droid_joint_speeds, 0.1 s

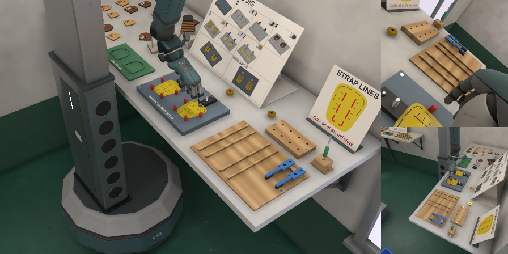R joints 85 82 120 -58 7, 110 -359 898, 8 0 -100, -2 -100 -1, 53, tips 15 1 125, 15 93 125, 6 43 74. Torso joints 954. Base. Camera -626 -1262 1823, 47 57 -67, 78 -62 2

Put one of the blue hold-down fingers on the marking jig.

[0.00, 0.00, 0.00, 0.00, 0.00, 0.45, 0.000, 0.000, 0.000, 0.000, 0.000, 0.000, 0.000, 0.000, 0.000, 0.000, -0.056, -0.001, 0.36]
